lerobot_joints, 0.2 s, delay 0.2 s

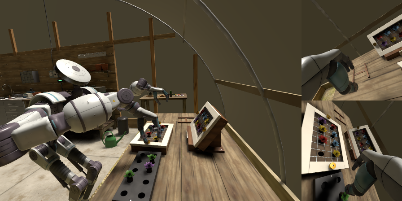R joints 122 60 -75 110 70 -67 3, 792 -255 126, 24 -25 -94, 72 69 0, 38, tips 21 18 153, 22 98 154, 8 54 93. L joints 111 66 -58 121 45 -80 60, 775 332 197, 34 5 -94, -93 -16 -34, 50, tips 21 -23 154, 33 -93 154, 9 -93 154. Torso joints 292. Base. Camera 950 -925 445, -22 96 -18, 98 21 -6
{"right_j1.pos": 122.0, "right_j2.pos": 59.5, "right_j3.pos": -75.0, "right_j4.pos": 110.5, "right_j5.pos": 70.1, "right_j6.pos": -66.7, "right_j7.pos": 3.0, "right_grip.pos": 32, "right_thumb_x.pos": 21.4, "right_thumb_y.pos": 18.1, "right_thumb_z.pos": 153.4, "right_index_x.pos": 21.5, "right_index_y.pos": 98.1, "right_index_z.pos": 154.4, "right_middle_x.pos": 8.4, "right_middle_y.pos": 54.2, "right_middle_z.pos": 92.8, "left_j1.pos": 111.1, "left_j2.pos": 66.4, "left_j3.pos": -58.2, "left_j4.pos": 121.1, "left_j5.pos": 45.0, "left_j6.pos": -79.7, "left_j7.pos": 59.7, "left_grip.pos": 42, "left_thumb_x.pos": 20.9, "left_thumb_y.pos": -22.8, "left_thumb_z.pos": 153.5, "left_index_x.pos": 33.4, "left_index_y.pos": -93.4, "left_index_z.pos": 154.4, "left_middle_x.pos": 9.1, "left_middle_y.pos": -93.1, "left_middle_z.pos": 154.5, "t1.pos": 291.6, "forward.pos": 0.0, "left.pos": 0.0, "turn_left.pos": 0.0}

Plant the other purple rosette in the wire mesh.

{"right_j1.pos": 120.5, "right_j2.pos": 66.6, "right_j3.pos": -73.9, "right_j4.pos": 106.0, "right_j5.pos": 77.3, "right_j6.pos": -62.7, "right_j7.pos": -10.1, "right_grip.pos": 32, "right_thumb_x.pos": 21.6, "right_thumb_y.pos": 17.6, "right_thumb_z.pos": 153.4, "right_index_x.pos": 21.6, "right_index_y.pos": 98.0, "right_index_z.pos": 154.4, "right_middle_x.pos": 8.2, "right_middle_y.pos": 54.3, "right_middle_z.pos": 92.7, "left_j1.pos": 111.0, "left_j2.pos": 66.4, "left_j3.pos": -58.3, "left_j4.pos": 121.0, "left_j5.pos": 45.0, "left_j6.pos": -79.6, "left_j7.pos": 59.8, "left_grip.pos": 42, "left_thumb_x.pos": 21.1, "left_thumb_y.pos": -22.6, "left_thumb_z.pos": 153.6, "left_index_x.pos": 33.3, "left_index_y.pos": -93.5, "left_index_z.pos": 154.3, "left_middle_x.pos": 9.0, "left_middle_y.pos": -93.7, "left_middle_z.pos": 154.4, "t1.pos": 292.3, "forward.pos": 0.1, "left.pos": 0.1, "turn_left.pos": 0.0}
